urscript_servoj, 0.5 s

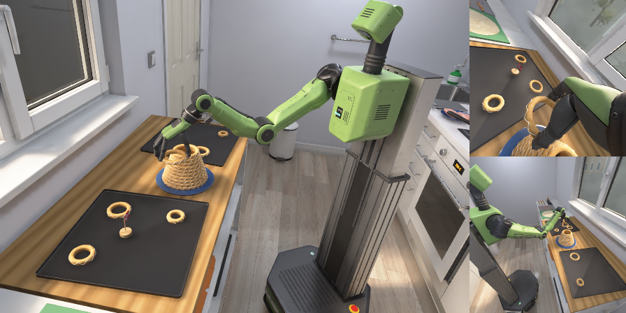R joints 51 -1 74 -88 -2, 706 -147 178, 0 -1 -100, 100 3 0, 88, tips 15 -5 124, 20 96 127, 4 99 126, -13 97 121. Torso joints 721. Base. Camera 896 851 758, -34 -80 -49, -93 35 7
servoj([0.8927, -0.0154, 1.2919, -1.5351, -0.0280])
rq_move(22)
set_thumb([0.015, -0.005, 0.124])
set_index([0.020, 0.096, 0.127])
set_middle([0.004, 0.099, 0.126])
set_ring([-0.013, 0.097, 0.121])
set_torso([0.721])
set_base([0.000, 0.000, 0.0000])

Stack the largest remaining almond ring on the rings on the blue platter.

servoj([0.8988, -0.0191, 1.2725, -1.5236, -0.0272])
rq_move(62)
set_thumb([0.016, 0.006, 0.126])
set_index([0.020, 0.090, 0.128])
set_base([-0.036, 0.002, -0.1253])
